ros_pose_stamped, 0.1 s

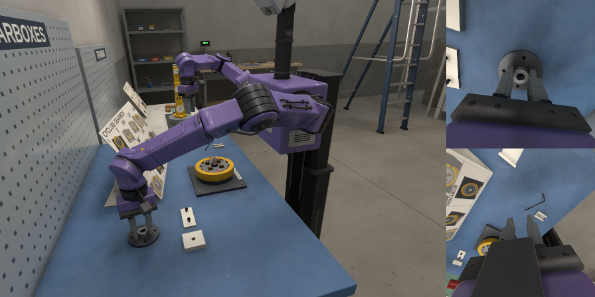R 380 -260 202, 0 0 -100, -71 -71 0, 26. L 617 299 20, 0 0 -100, 99 15 0, 30. Base. Camera 531 894 514, -23 -88 -41, -96 27 -3
right_pose: {position: {x: 0.3803, y: -0.2600, z: 0.2022}, orientation: {x: 0.924, y: -0.381, z: 0.001, w: 0.000}}
right_gripper: {position: 0.0257}
left_pose: {position: {x: 0.6168, y: 0.2989, z: 0.0204}, orientation: {x: -0.651, y: -0.759, z: -0.001, w: 0.001}}
left_gripper: {position: 0.0296}
base: {forward: 0.0000, left: 0.0000, turn_left: 0.000}

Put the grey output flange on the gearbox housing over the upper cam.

right_pose: {position: {x: 0.3804, y: -0.2597, z: 0.2023}, orientation: {x: 0.924, y: -0.381, z: 0.001, w: 0.000}}
left_pose: {position: {x: 0.6153, y: 0.2976, z: 0.0398}, orientation: {x: -0.650, y: -0.760, z: -0.001, w: 0.001}}
left_gripper: {position: 0.0000}
